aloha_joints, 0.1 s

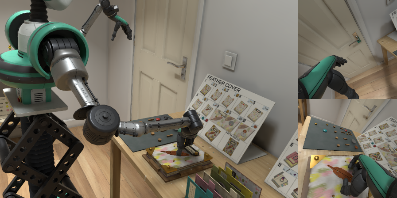R joints 2 56 2 83 90 -70 -58, 416 -428 44, -9 6 -99, 69 72 -2, 21, tips 16 22 107, 17 72 108, 7 44 64, -10 42 57, -22 41 51. L joints 59 30 -14 103 36 -112 20, 537 259 382, 0 0 -100, -100 0 0, 96, tips 15 12 123, 21 -106 124, 4 -106 125, -13 -107 122, -28 -104 102. Torso joints 321. Base. Camera -260 -1100 651, 56 74 -38, 81 -58 7
[1.023, 0.531, -0.238, 1.794, 0.625, -1.954, 0.341, 1.00, 0.015, 0.012, 0.123, 0.021, -0.106, 0.124, 0.004, -0.106, 0.125, -0.013, -0.107, 0.122, -0.028, -0.104, 0.102, 0.029, 0.980, 0.032, 1.455, 1.567, -1.229, -1.008, 0.22, 0.016, 0.022, 0.107, 0.017, 0.072, 0.108, 0.007, 0.044, 0.064, -0.010, 0.042, 0.057, -0.022, 0.041, 0.051, 0.321, 0.000, 0.000, 0.000]

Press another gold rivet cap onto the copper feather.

[1.023, 0.532, -0.237, 1.795, 0.625, -1.954, 0.341, 1.00, 0.015, 0.012, 0.123, 0.021, -0.106, 0.124, 0.004, -0.106, 0.125, -0.013, -0.107, 0.122, -0.028, -0.104, 0.102, -0.059, 0.982, 0.064, 1.589, 1.534, -1.173, -0.898, 0.22, 0.016, 0.022, 0.107, 0.016, 0.072, 0.108, 0.007, 0.044, 0.071, -0.010, 0.040, 0.062, -0.022, 0.040, 0.055, 0.321, 0.000, 0.000, 0.000]
